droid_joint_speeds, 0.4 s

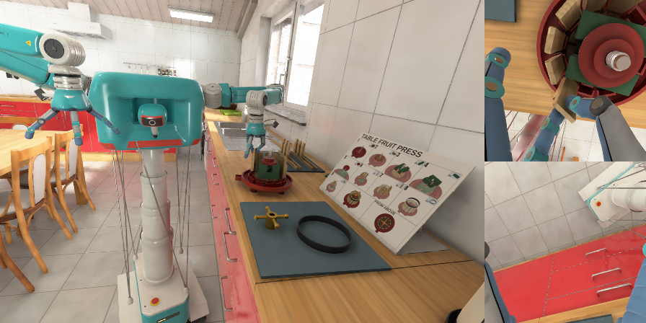R joints 105 74 -88 122 111 -82 -30, 372 -240 245, 1 0 -100, -13 99 0, 126, tips 0 -95 108, 95 0 109, 0 95 109, -93 0 110. L joints 57 88 -54 131 -86 94 88, 319 373 154, -8 13 -99, 85 52 0, 2, tips 0 8 123, 75 0 121, 0 -7 123, -84 0 118. Torso joints 532. Base. Camera 1104 -155 416, -81 48 -32, 49 87 8

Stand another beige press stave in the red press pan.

[0.00, 0.00, 0.00, 0.00, 0.00, 0.00, 0.00, 0.00, 0.000, 0.000, 0.000, 0.000, 0.000, 0.000, 0.000, 0.000, 0.000, 0.000, 0.000, 0.000, -0.03, -0.02, -0.02, -0.03, -0.01, 0.00, -0.02, 1.00, 0.000, 0.000, 0.000, 0.000, 0.000, 0.000, 0.000, 0.000, 0.000, 0.000, 0.000, 0.000, 0.000, 0.000, 0.000, 0.000]
